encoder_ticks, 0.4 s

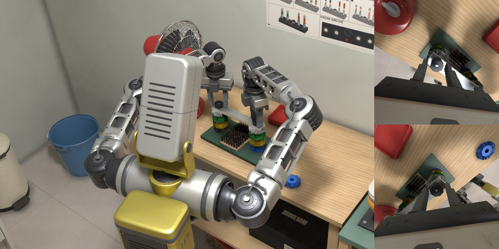R joints 113 15 -109 70 -65 87 100, 518 -73 143, 0 -1 -100, -76 -65 1, 42. L joints 102 10 -92 50 99 -98 -132, 571 88 142, 0 0 -100, 14 -99 0, 42. Torso joints 238. Base. Camera -787 -562 1247, 68 40 -62, 42 -90 -11
3336,2223,807,2848,1310,3035,3187,42,3203,2165,1004,2615,3171,936,544,42,238,0,0,2048

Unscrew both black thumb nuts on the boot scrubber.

3336,2222,806,2846,1312,3035,3217,0,3202,2166,1007,2617,3168,935,513,0,238,0,0,2048
